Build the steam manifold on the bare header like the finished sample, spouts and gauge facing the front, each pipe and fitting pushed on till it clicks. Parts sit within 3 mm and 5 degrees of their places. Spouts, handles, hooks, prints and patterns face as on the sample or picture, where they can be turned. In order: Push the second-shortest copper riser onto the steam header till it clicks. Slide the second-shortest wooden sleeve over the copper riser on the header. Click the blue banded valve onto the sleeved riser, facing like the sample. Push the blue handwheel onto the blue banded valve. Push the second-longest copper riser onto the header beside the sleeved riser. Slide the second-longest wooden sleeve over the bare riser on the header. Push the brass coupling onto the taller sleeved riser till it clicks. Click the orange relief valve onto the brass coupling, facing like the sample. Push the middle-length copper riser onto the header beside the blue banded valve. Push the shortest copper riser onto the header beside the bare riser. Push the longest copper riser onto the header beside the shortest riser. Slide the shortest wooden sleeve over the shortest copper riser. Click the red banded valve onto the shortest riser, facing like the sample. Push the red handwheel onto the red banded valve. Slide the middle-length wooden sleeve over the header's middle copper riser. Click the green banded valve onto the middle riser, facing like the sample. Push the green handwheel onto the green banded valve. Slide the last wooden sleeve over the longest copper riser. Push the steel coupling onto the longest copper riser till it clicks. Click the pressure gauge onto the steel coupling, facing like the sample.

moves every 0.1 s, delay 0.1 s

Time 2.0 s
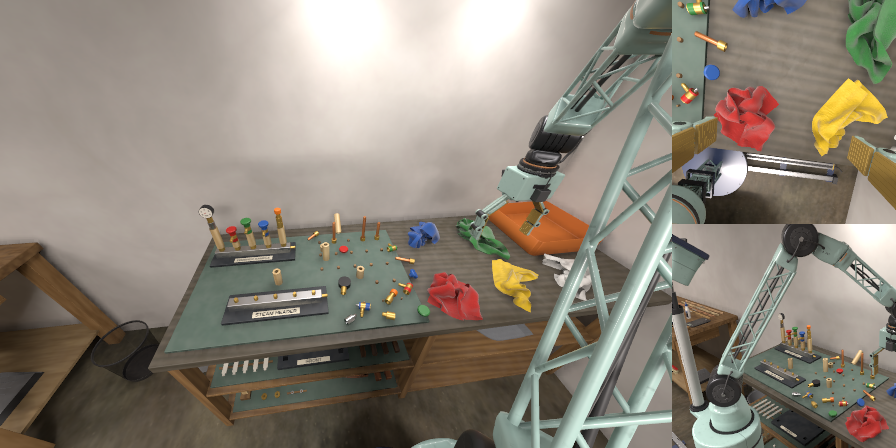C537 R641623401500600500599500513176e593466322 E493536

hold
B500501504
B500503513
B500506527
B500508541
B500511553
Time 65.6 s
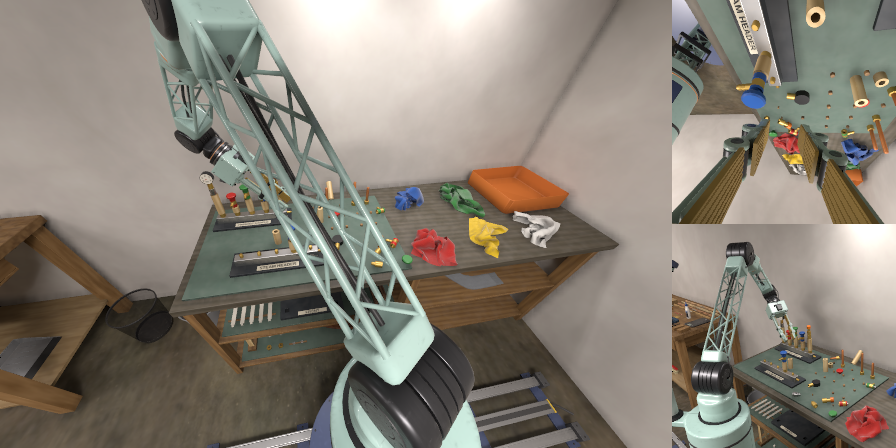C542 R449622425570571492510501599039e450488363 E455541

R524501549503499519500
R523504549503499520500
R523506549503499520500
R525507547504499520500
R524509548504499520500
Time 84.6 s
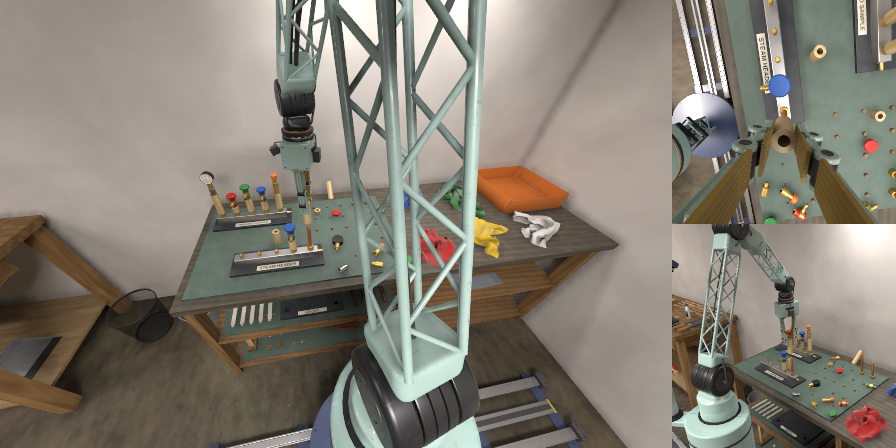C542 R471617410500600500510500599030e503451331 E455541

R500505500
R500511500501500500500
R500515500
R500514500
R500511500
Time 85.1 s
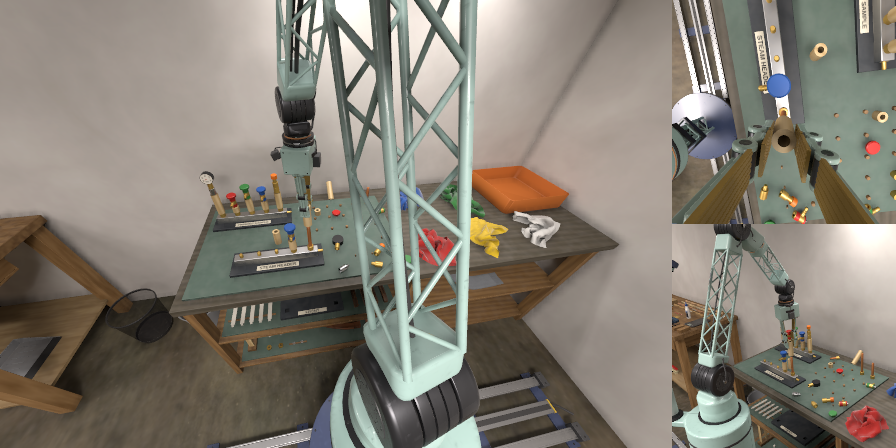C542 R471622410500600501510499599030e502452334 E455541

R500509500
R500508500
R500509501
R500511500
R500514500
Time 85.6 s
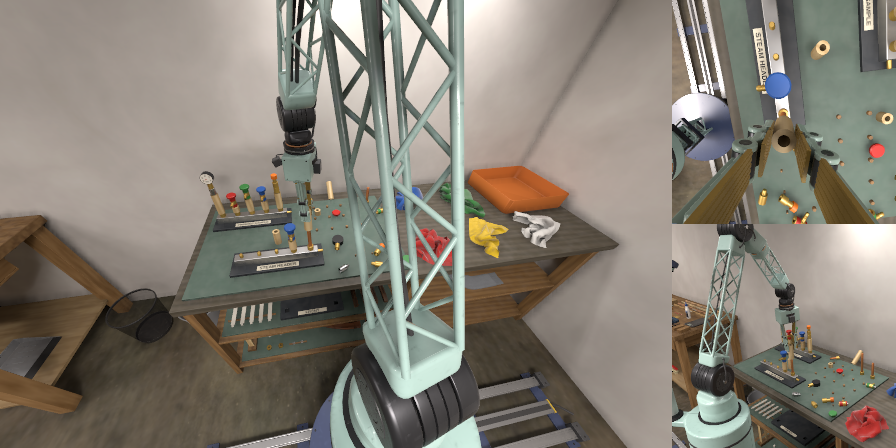C542 R471627410500600501510499599030e501453337 E455541

R500522500
R500529500
R500535500
R500535500
R500530500
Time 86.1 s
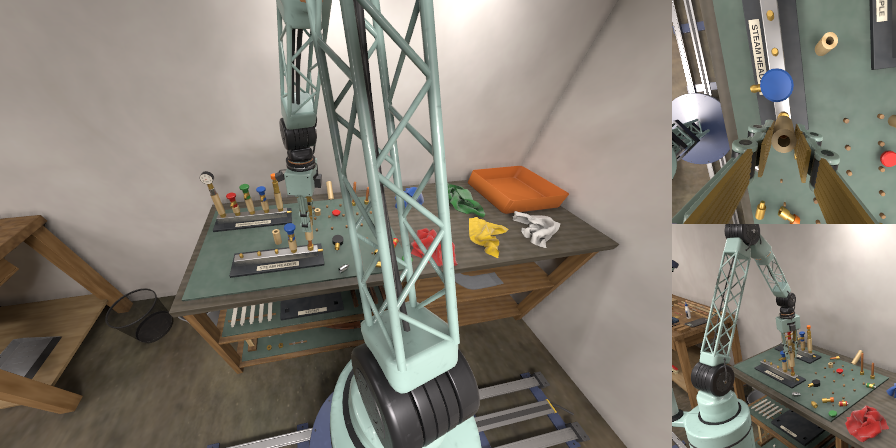C542 R471641410500600500510500599030e497458347 E455541

R500522500
R500514500
R500509500
hold
R500502501
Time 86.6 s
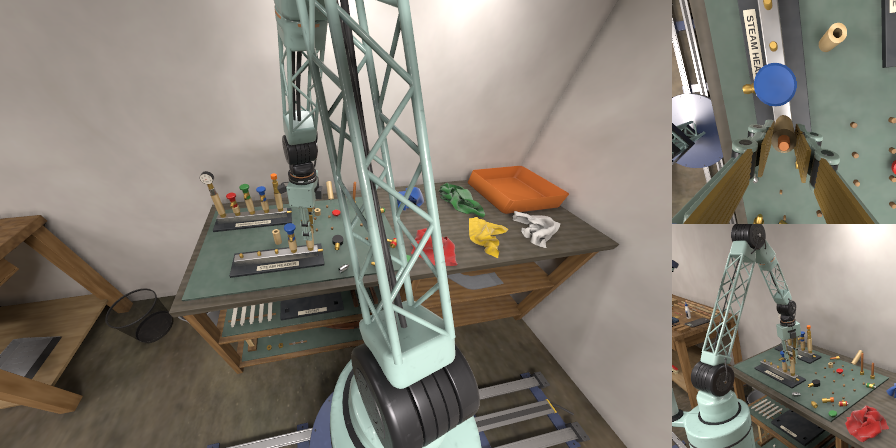C542 R471651410500600501510499599030e494464355 E455541

R500501500
hold
R500501500500500500511
hold
hold
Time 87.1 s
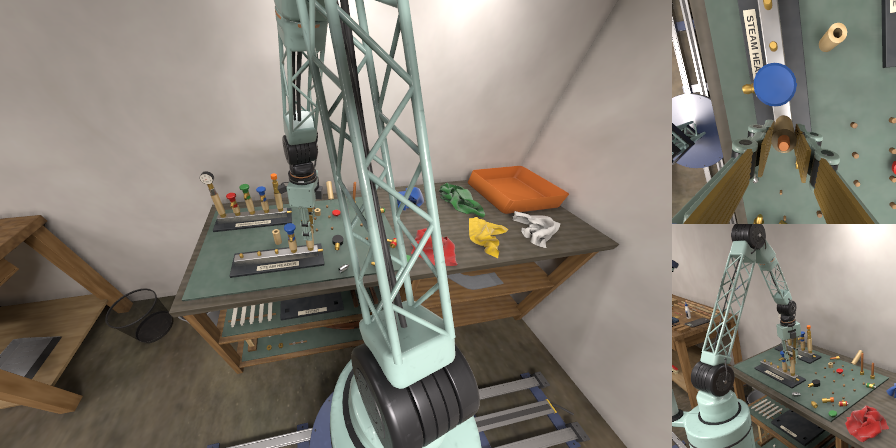C542 R471651410499600501510500599030e494464355 E455541

hold
R500499500
R500496500
R500491500
R500482500
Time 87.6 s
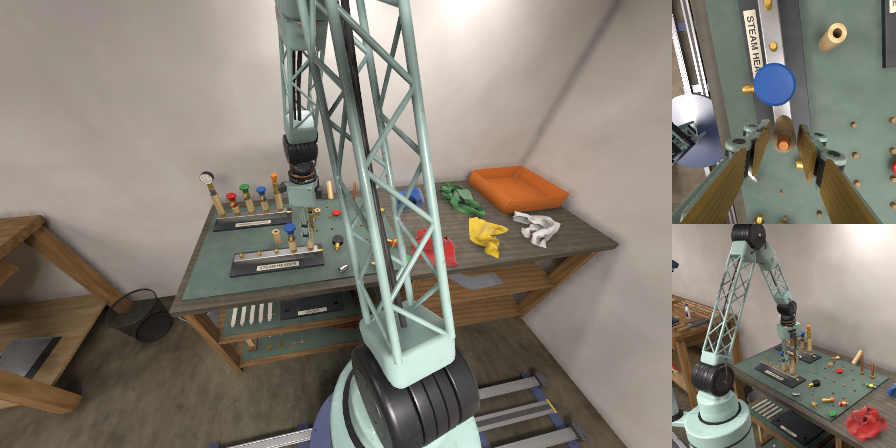C542 R471650410499600500510500599041e494464355 E455541

R500474500
R503467499500500499500
R508466498499500498500
R517471496499501496500
R527479495499501493500
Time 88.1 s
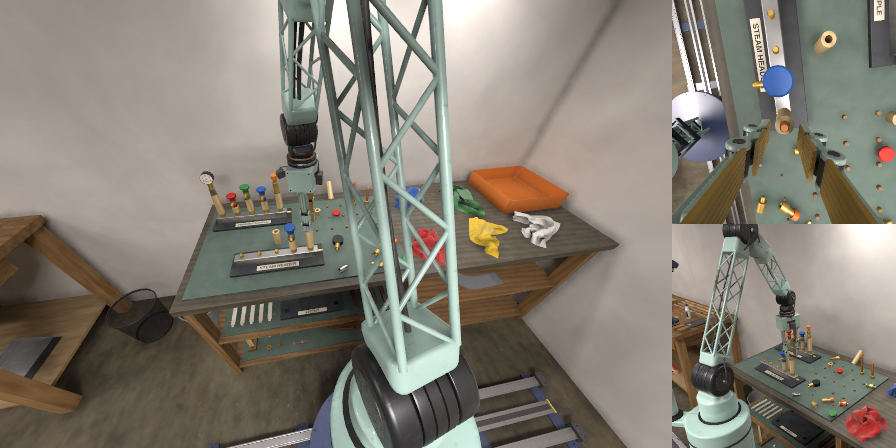C542 R474635410501600501510499599041e498457344 E455541

R537489493498501489500
R544497492497501485500
R549507492497502483500
R550514491497502481500
R550521490497502480500
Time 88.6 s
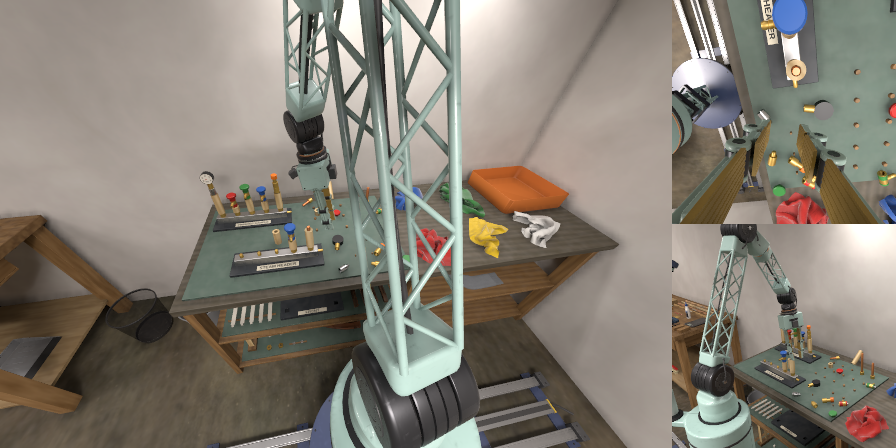C542 R495632406521598497513500599041e502455341 E455541

R547526491497502480500
R544530492498502480500
R542533492498502480500
R536536493498501481500
R532536494498501483500
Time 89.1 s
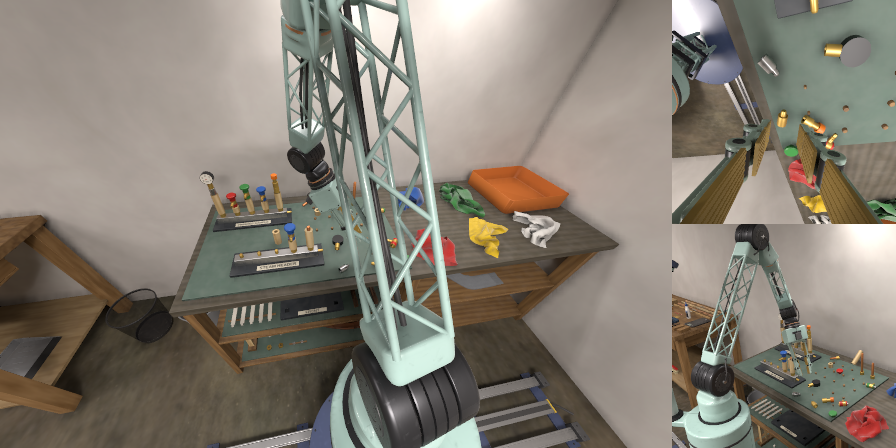C542 R518647401550586491517501599042e495465359 E455541

R526534495498501485500
R522532495499501486500
R518529496499501489500
R516527497499500492500
R514523497
